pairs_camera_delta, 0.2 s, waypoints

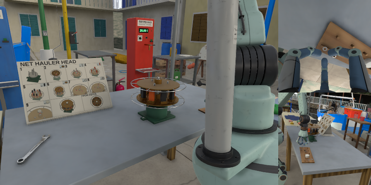R 393 78 940, -2 95 31, 89 -12 44, 20, tips 0 -18 132, 16 9 133, -16 9 133. Base. Camera 403, 2 -95 -31

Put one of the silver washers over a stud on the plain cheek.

position x=+0 y=+11 z=+4 rotation rx=+0.3 ry=+0.1 rz=-0.1 grip=+1 thumb thumb_x=+0 thumb_y=+0 thumb_z=+0 index index_x=+0 index_y=+0 index_z=+0 middle middle_x=+0 middle_y=+1 middle_z=-1 | base forward=+0 left=+0 turn_left=+0.0
